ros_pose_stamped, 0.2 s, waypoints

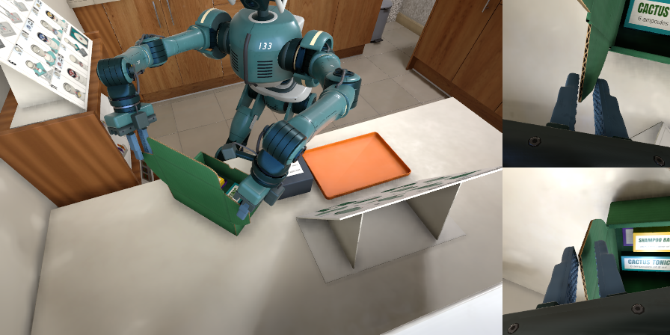R 644 -20 192, 28 25 -93, -96 3 -28, 19. L 655 312 190, 28 -27 -92, -96 3 -29, 17. Base. Camera 895 500 717, -52 -36 -78, -52 85 -4
right_pose: {position: {x: 0.6441, y: -0.0199, z: 0.1919}, orientation: {x: -0.697, y: 0.691, z: -0.010, w: 0.189}}
right_gripper: {position: 0.0191}
left_pose: {position: {x: 0.6547, y: 0.3115, z: 0.1899}, orientation: {x: -0.667, y: 0.719, z: -0.197, w: 0.009}}
left_gripper: {position: 0.0169}
base: {forward: 0.0000, left: 0.0000, turn_left: 0.000}

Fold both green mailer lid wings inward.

right_pose: {position: {x: 0.6298, y: -0.0195, z: 0.1920}, orientation: {x: -0.697, y: 0.691, z: -0.009, w: 0.189}}
right_gripper: {position: 0.0000}
left_pose: {position: {x: 0.6395, y: 0.3118, z: 0.1901}, orientation: {x: -0.667, y: 0.719, z: -0.197, w: 0.009}}
left_gripper: {position: 0.0000}
